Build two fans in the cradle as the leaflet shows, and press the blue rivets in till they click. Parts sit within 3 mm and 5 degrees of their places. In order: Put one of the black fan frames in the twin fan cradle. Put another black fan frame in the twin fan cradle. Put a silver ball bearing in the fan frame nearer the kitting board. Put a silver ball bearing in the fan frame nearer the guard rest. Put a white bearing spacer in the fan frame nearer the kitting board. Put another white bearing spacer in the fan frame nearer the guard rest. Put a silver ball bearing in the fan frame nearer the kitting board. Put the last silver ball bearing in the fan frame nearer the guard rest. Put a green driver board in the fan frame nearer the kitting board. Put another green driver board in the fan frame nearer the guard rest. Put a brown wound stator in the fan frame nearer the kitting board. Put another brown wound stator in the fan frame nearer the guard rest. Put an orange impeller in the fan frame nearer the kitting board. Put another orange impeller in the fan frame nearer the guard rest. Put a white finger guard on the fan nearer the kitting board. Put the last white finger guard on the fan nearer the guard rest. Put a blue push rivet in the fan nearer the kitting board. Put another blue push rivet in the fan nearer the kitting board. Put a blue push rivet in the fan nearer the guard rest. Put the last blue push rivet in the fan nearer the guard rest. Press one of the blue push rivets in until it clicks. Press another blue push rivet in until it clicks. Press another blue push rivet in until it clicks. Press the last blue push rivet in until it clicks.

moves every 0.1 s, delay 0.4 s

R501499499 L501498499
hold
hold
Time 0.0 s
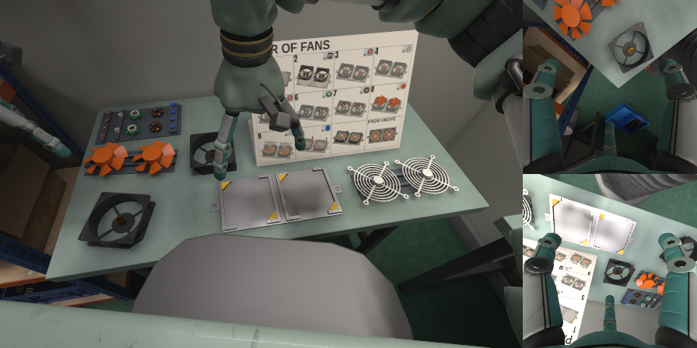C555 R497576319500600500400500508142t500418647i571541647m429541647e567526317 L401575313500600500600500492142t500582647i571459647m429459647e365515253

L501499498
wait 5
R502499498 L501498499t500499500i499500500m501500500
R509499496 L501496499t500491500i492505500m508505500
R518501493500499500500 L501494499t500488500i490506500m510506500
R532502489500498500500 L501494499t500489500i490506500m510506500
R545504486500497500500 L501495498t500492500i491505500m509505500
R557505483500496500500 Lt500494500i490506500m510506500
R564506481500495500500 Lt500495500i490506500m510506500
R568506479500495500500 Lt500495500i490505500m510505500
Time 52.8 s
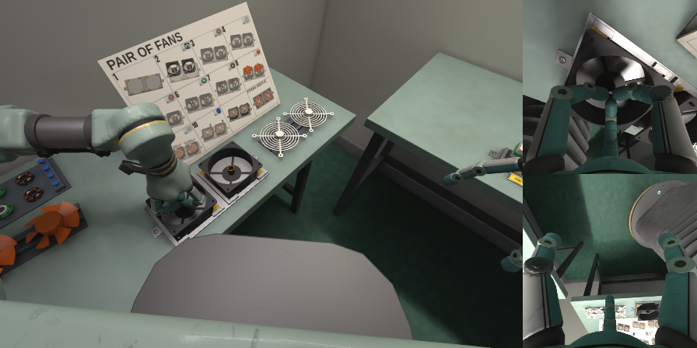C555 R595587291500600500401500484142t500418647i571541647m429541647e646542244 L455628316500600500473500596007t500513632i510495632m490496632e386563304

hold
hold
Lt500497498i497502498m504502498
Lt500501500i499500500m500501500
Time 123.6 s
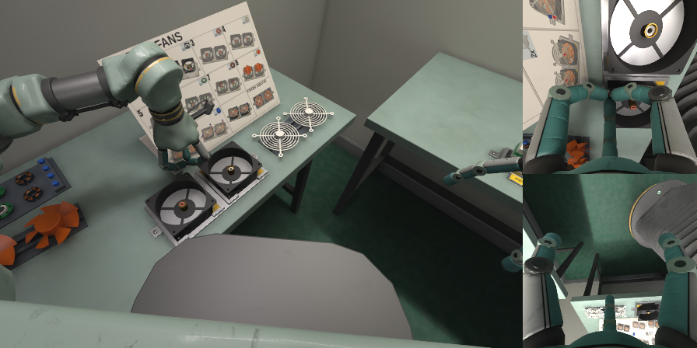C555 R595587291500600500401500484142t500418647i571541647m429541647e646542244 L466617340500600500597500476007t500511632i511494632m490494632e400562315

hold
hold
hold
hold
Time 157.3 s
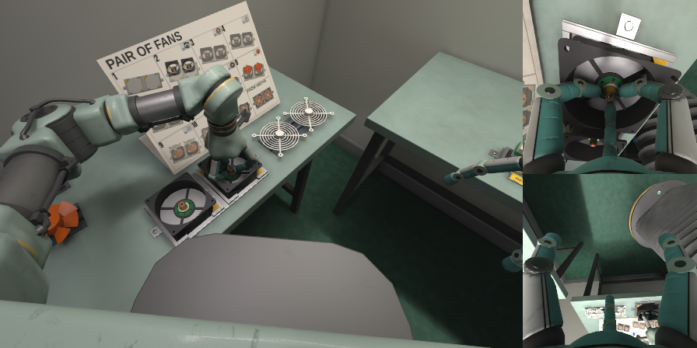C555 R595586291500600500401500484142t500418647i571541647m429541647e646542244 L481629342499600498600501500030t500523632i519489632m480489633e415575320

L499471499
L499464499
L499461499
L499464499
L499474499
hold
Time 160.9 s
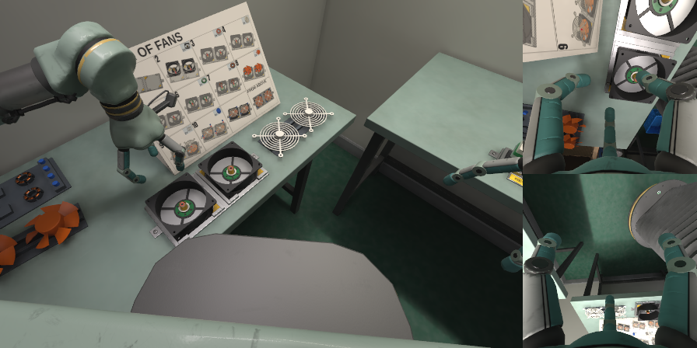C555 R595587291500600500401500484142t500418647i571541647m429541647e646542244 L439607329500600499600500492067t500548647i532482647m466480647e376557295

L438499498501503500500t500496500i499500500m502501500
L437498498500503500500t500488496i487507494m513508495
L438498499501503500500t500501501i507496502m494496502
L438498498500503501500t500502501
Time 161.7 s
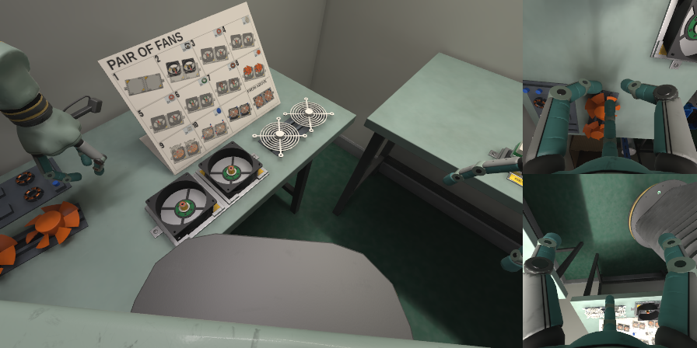C555 R596587291500600500401500484142t500418647i571541647m429541647e646542244 L402607327500600499599499485034t500528645i520488644m479488645e361552268

L438501498501503500500
L439505498501503500500
L444514498501503501500
L451523498500503501500
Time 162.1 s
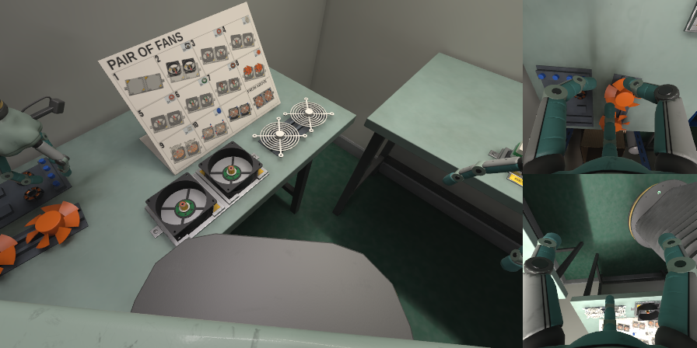C555 R596587291500600500401500484142t500418647i571541647m429541647e646542244 L383607326500600499598500482046t500531647i527485646m474485646e359551260

L467532498500503501500
L481535499500503500500
L493532499
L498525499501502500500
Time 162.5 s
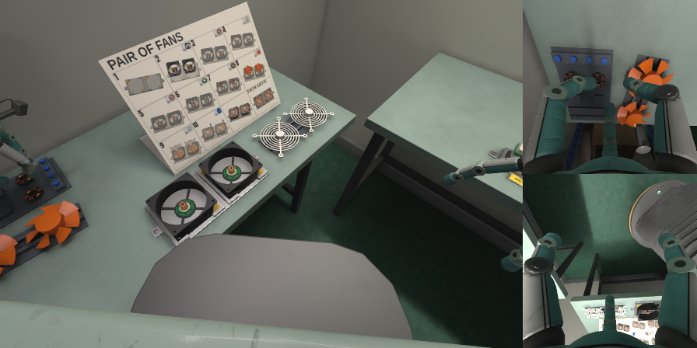C555 R596587291500600500401500484142t500418647i571541647m429541647e646542244 L365609326500600500598499479046t500531647i527485646m473485646e358550256

L500515499
L501507499
hold
hold
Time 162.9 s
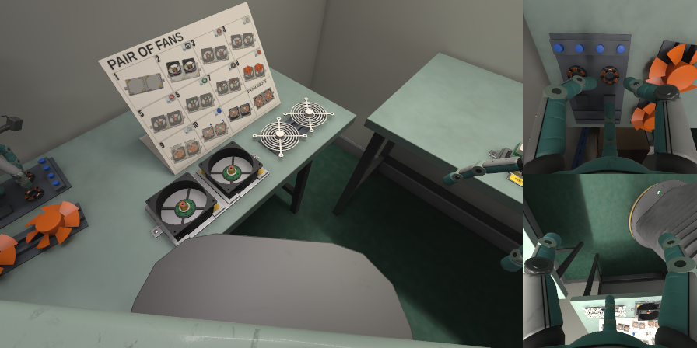C555 R596587291500600500401500484142t500418647i571541647m429541647e646542244 L358620326501600499597499476046t500531647i527485646m473485646e358552256

hold
hold
hold
hold
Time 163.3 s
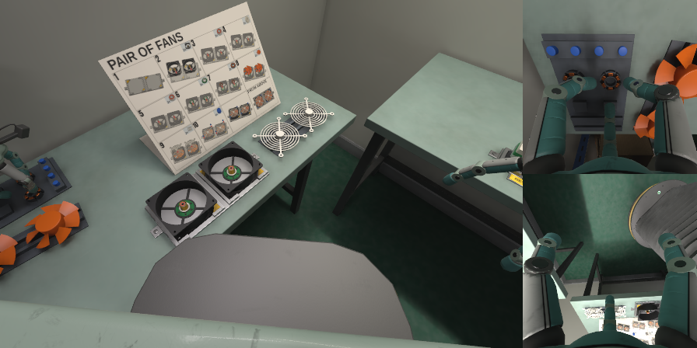C555 R596587291500600500401500484142t500418647i571541647m429541647e646542244 L358623326500600500597500475046t500531647i527485646m473485646e358552256

L502498499
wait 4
L500505499
L501512499
L501518498
L501520499
L500517499
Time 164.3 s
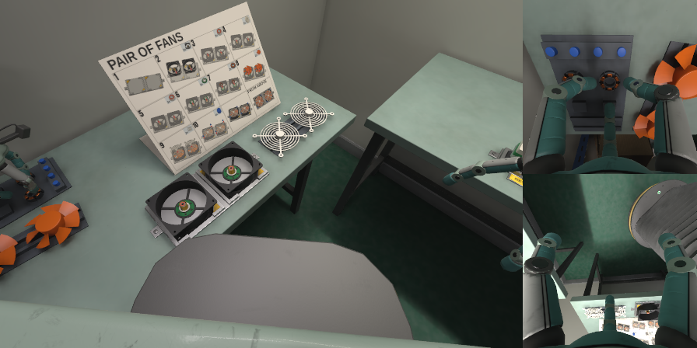C555 R596587291500600500401500484142t500418647i571541647m429541647e646542244 L359623326500600500597500475046t500531647i527485646m473485646e358552256

L500514499
L500508499500500501500
hold
hold
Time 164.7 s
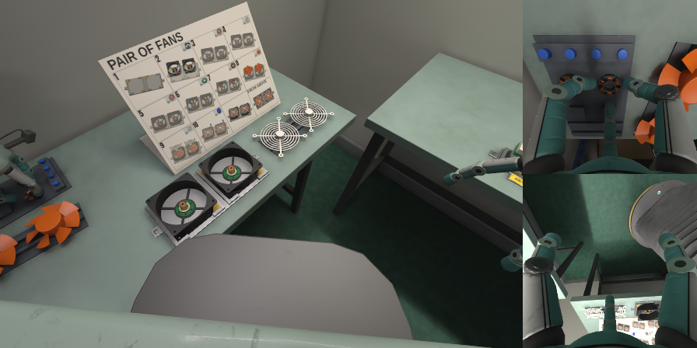C555 R596587291500600500401500484142t500418647i571541647m429541647e646542244 L359628326500600500597500475046t500531647i527485646m473485646e359553257

L501499499
hold
hold
hold
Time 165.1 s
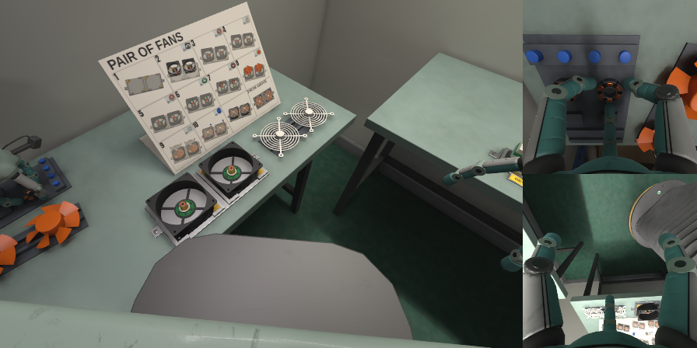C555 R596587291500600500401500484142t500418647i571541647m429541647e646542244 L358631326500600500597500475046t500531647i527485646m473485646e359554257

Lt500496500i497502500m503502500
Lt500495500i496502500m504502500
hold
Lt500495500i496502500m504502500
Lt500495500i501500500m499500500
Lt500495500i501500500m499500500
Lt500497498i496502498m504502498
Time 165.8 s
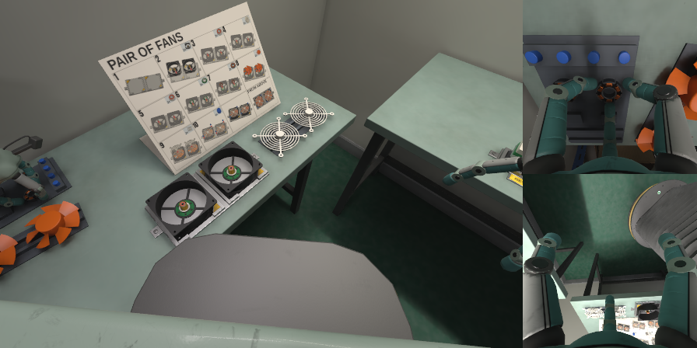C555 R596587291500600500401500484142t500418647i571541647m429541647e646542244 L359631326500600500597500475040t500527647i524486646m476486646e359554258

Lt500497498i493504498m507504498
Lt500497498i493504498
hold
Li494502499m506502499
hold
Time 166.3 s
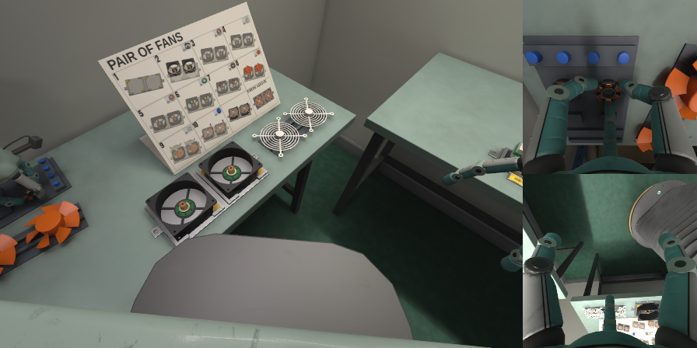C555 R596587291500600500401500484142t500418647i571541647m429541647e646542244 L359631326500600500597500475037t500524647i524486646m476486646e359554258

hold
L500498499
L500495499
L500488499
L501479499
L502466499
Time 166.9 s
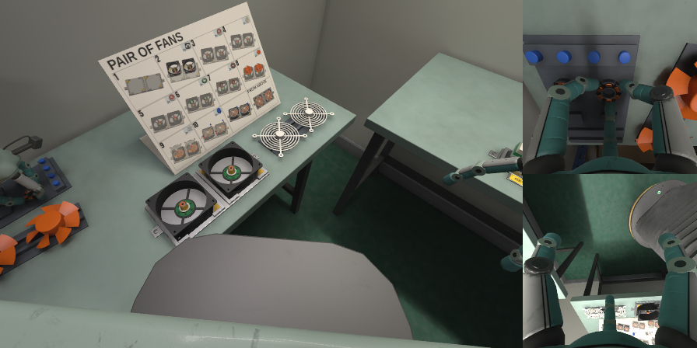C555 R596587291500600500401500484142t500418647i571541647m429541647e646542244 L359631326499600500597501475036t500524646i524487647m477487647e359554257

L507456498
L523456497
L542464495
L559477494
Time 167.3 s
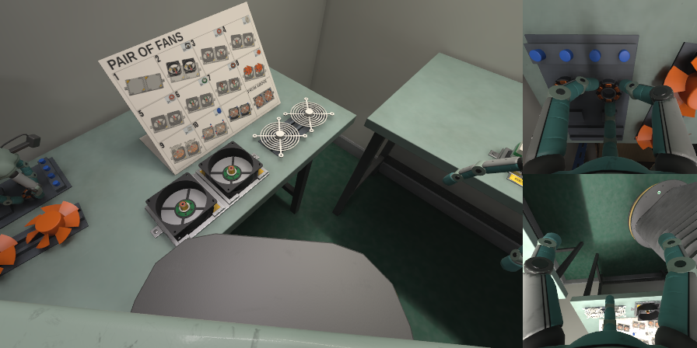C555 R596587291500600500401500484142t500418647i571541647m429541647e646542244 L359628326500600500597500475036t500524646i524487647m477487647e359553256

L568487493
L572494492
L572497491
L572498491
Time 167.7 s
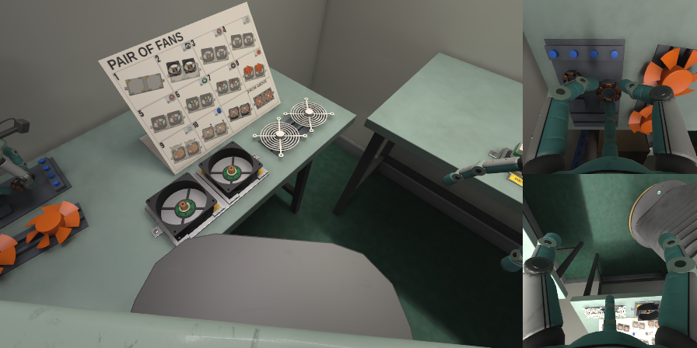C555 R596587291500600500401500484142t500418647i571541647m429541647e646542244 L368615325499600500597501475036t500524646i524487647m477487647e358551255

L572499491
L573499492
L573499491e514509541
L573499492
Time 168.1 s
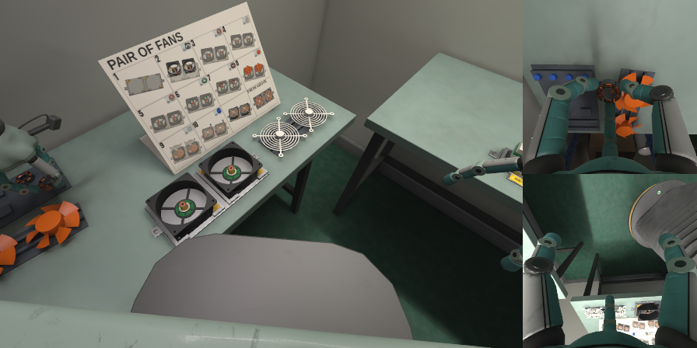C555 R596587291500600500401500484142t500418647i571541647m429541647e646542244 L387614323499600500597501475036t500524646i524487647m477487647e359552259

L572498491t500497500i493502498m507502498
L572498491
L572499491
L572500491
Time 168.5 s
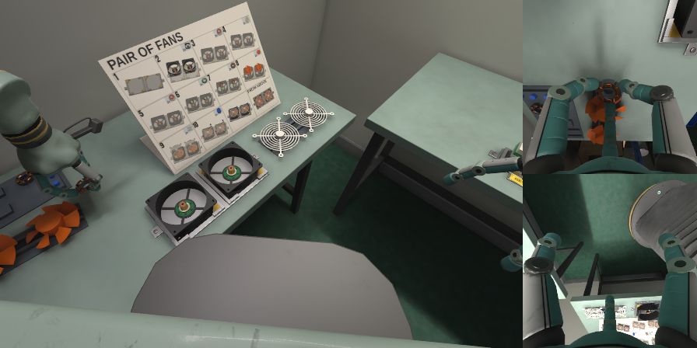C555 R596587291500600500401500484142t500418647i571541647m429541647e646542244 L409614321499600500597501475036t500524646i524487647m477487647e362555271

L571502492
L565507492
L557512493
L541517495
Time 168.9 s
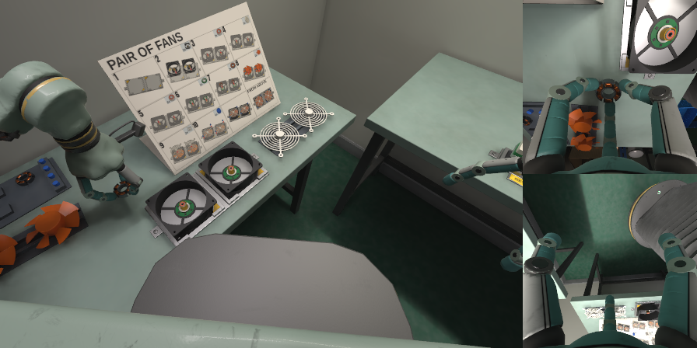C555 R596587291500600500401500484142t500418647i571541647m429541647e646542244 L433614318499600500597501475036t500524647i523487647m477487647e371559287

L526518496
L513514498
L505508498500500499500
hold
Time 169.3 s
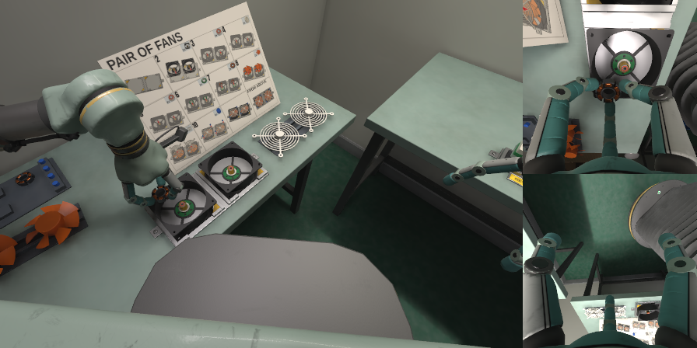C555 R595587291500600500401500484142t500418647i571541647m429541647e646542244 L452617317499600500597501475036t500524647i523487647m477487647e384565302

hold
hold
hold
hold
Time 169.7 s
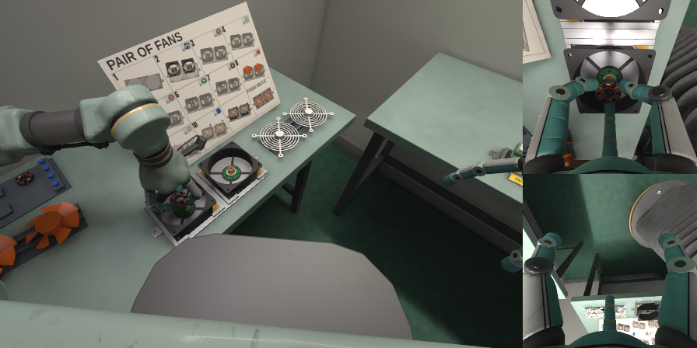C555 R595587291500600500401500484142t500418647i571541647m429541647e646542244 L455621316500600500597500475036t500524647i523487647m477487647e387568304

hold
L498499499
hold
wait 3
L500502499500501501500
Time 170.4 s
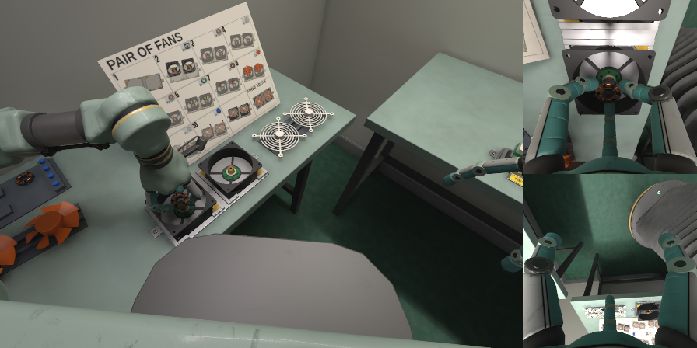C555 R595587291500600500401500484142t500418647i571541647m429541647e646542244 L455621316500600500597500475036t500524647i523487647m477487647e386568304

L501505499500502502500
L502507499
L501508499
L500507499
L500506499
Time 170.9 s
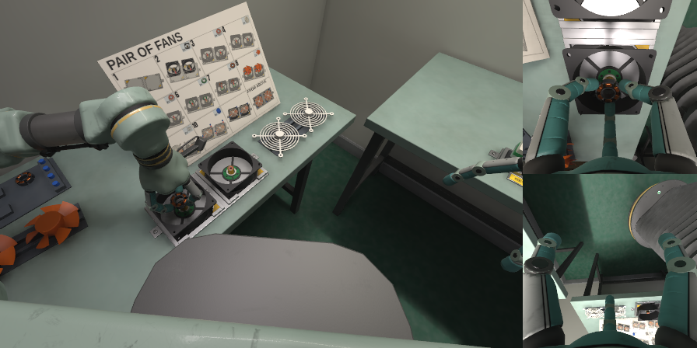C555 R595587291500600500401500484142t500418647i571541647m429541647e646542244 L455621316500600500597500475036t500524647i523487647m477487647e387568304

L500505499
L500505499
L499506499
L499506499
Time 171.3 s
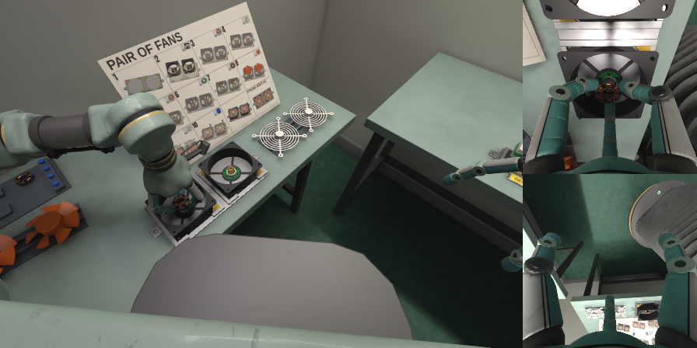C555 R595587291500600500401500484142t500418647i571541647m429541647e646542244 L455624316498600500596502474036t500524647i523487647m477487647e387569304

L499506499
L499504499
hold
hold
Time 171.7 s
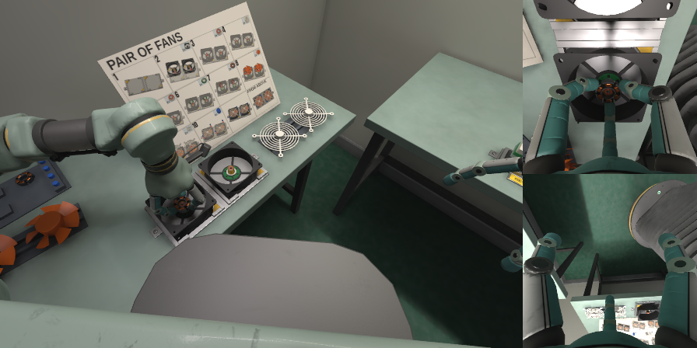C555 R595587291500600500401500484142t500418647i571541647m429541647e646542244 L455626316498600500596502474036t500524647i523487647m477487647e387570304

hold
Lt500499499i495502498m506501498
Li498501500m502500500
L500499499t500501500i501500500m499500500
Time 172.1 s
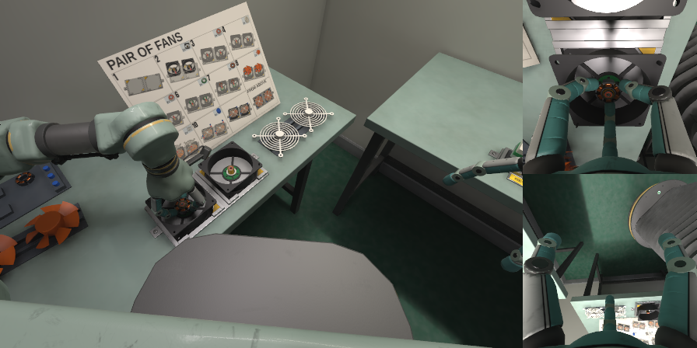C555 R595587291500600500401500484142t500418647i571541647m429541647e646542244 L455628316498600500596502474036t500524647i523487647m477487647e387571304

Lt500502500i502499500m498499500
Lt500504501i503498500m497498500
Lt500505500i504497500m496498500
Lt500505500i502498500m498498500
Lm499499499
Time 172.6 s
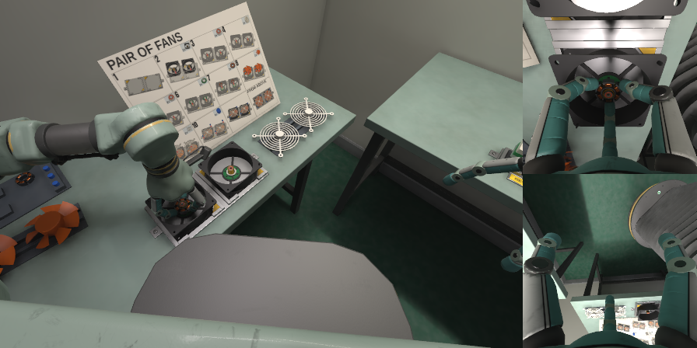C555 R595587291500600500401500484142t500418647i571541647m429541647e646542244 L455628316498600500596502474038t500525647i525487647m476486647e387571304

Li499500500
hold
hold
hold
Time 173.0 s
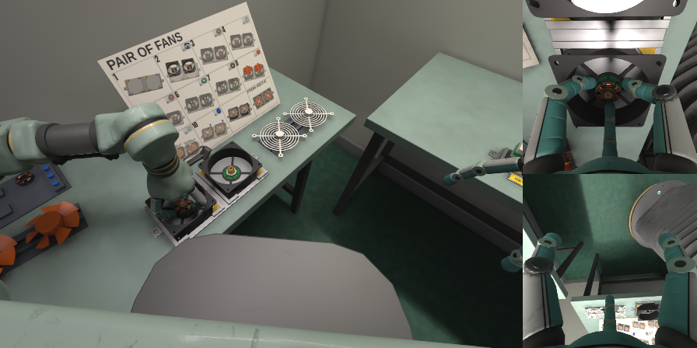C555 R595587291500600500401500484142t500418647i571541647m429541647e646542244 L455628316498600500596502474047t500530647i528484647m473484647e387571304

L499491499i500500499
L498482500
L493469501
L485461502500499500500
L468464505
L450473508
L437485511
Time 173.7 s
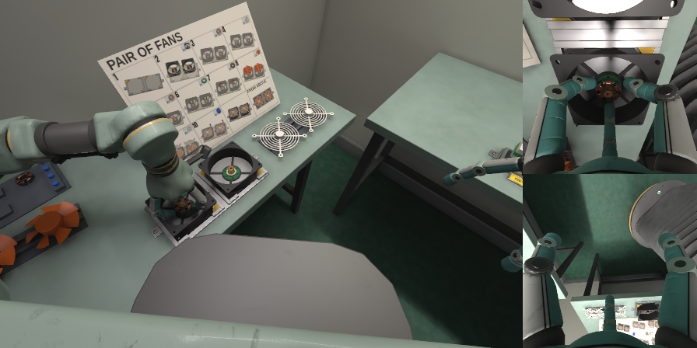C555 R595587291500600500401500484142t500418647i571541647m429541647e646542244 L455625316498600500596502474047t500531647i527484646m473484646e387569304

L430492512
L428497513
L427498513500499499500
L427499513
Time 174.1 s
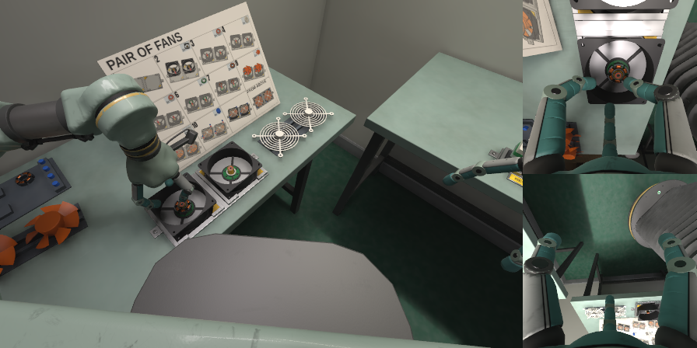C555 R595587291500600500401500484142t500418647i571541647m429541647e646542244 L443615319498600500597502474047t500531647i527484646m473484646e378561296

L427499513
L427499513
L427499513
L428498513
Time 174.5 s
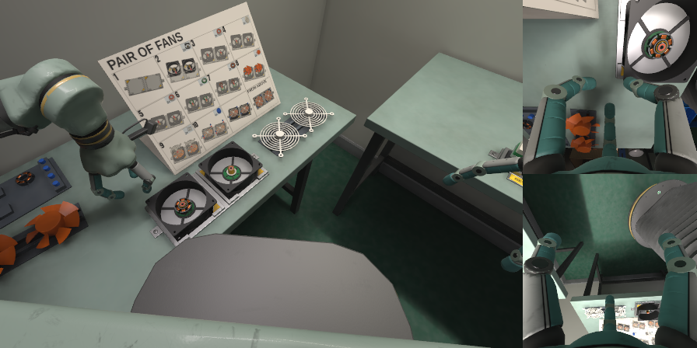C555 R596587291500600500401500484142t500418647i571541647m429541647e646542244 L425614322499600499597501475047t500531647i527484646m473484646e367556280

L428498513501499500500
L428498513
L428499513
L428499513
